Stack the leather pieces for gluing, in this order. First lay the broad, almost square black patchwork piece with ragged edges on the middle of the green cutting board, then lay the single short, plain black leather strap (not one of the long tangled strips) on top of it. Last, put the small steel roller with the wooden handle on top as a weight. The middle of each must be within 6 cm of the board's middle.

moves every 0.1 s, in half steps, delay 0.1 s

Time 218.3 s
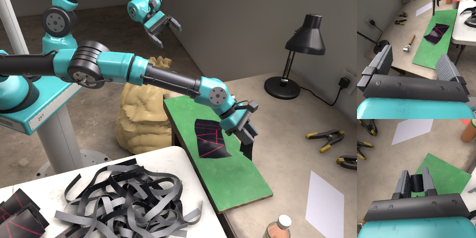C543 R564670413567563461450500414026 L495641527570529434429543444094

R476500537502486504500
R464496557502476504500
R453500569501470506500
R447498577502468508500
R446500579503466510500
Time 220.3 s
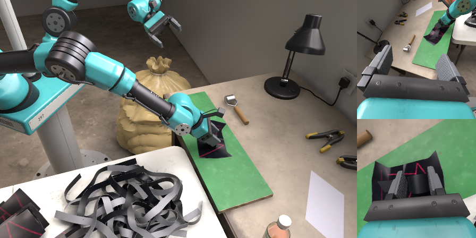C543 R539697440568573502503500400049 L495641527570529434429543444094

hold
hold
hold
hold
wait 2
R497478499 L511508494500506504500
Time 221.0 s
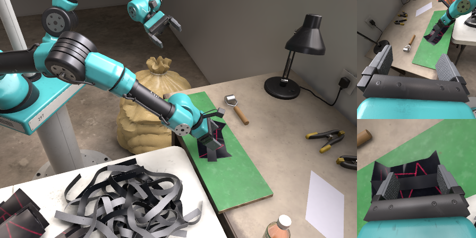C543 R539697440568573502503500400081 L495641527570529434429543444094

R491456496 L522516486503512510496
R480440488501502502500 L535526480506514517500
R469434475500504504500 L544532475507514521493
R458438454499506507500 L549534477510512524500
R450450438500506509500 L551534476514508522497
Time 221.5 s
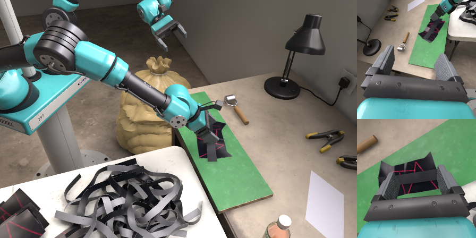C543 R535685437567574501501500400081 L502647523559539429420537453087

R445462429501508511500 L552534475515502519500
R445466425502508512500 L553536477515500519497
R445468425500508513500 L555536476514498518500
R445470425499508512500 L557536475512494514497
R448472430501508511500 L559538474510494511500
